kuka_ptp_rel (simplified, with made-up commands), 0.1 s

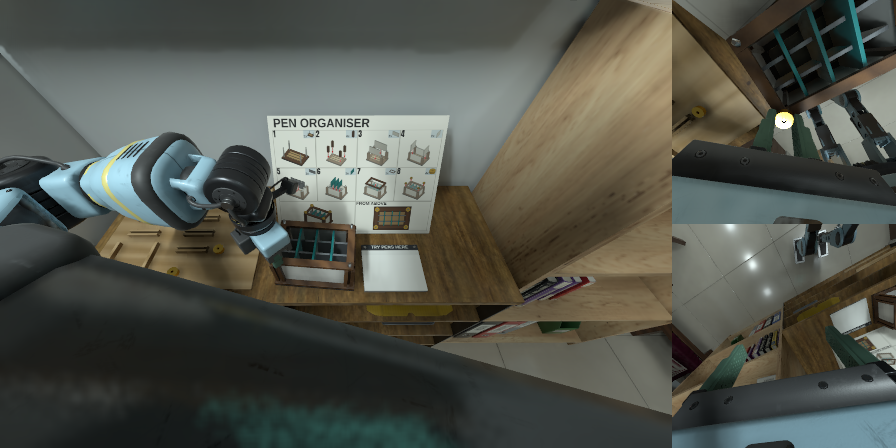R joints 18 120 29 130 -50 90 -132, 290 -321 359, 0 0 -100, 0 100 0, 110. L joints 87 53 -76 135 -101 97 48, 331 205 119, 0 0 -100, -53 -85 0, 23. Torso joints 471. Base. Head 15 53. Camera 142 19 541, 58 15 -80, 26 -97 0

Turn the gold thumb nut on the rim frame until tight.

L: PTP_REL {A1 0.38, A2 0.14, A3 -0.41, A4 0.08, A5 0.02, A6 -0.33, A7 -11.75}
L: GRIP(13.6)
